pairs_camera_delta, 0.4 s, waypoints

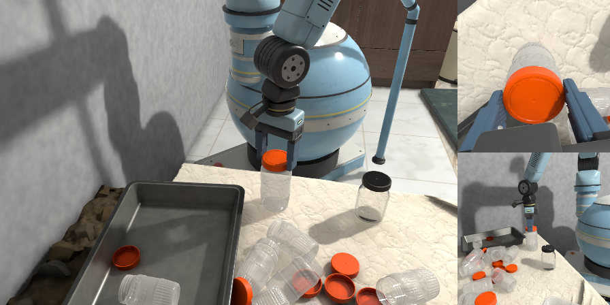R 106 12 820, 3 82 57, 80 32 -51, 65. Camera 618, -4 -82 -57

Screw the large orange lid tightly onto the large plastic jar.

position x=+1 y=-1 z=+0 rotation rx=+0.0 ry=+0.4 rz=+0.3 grip=+15
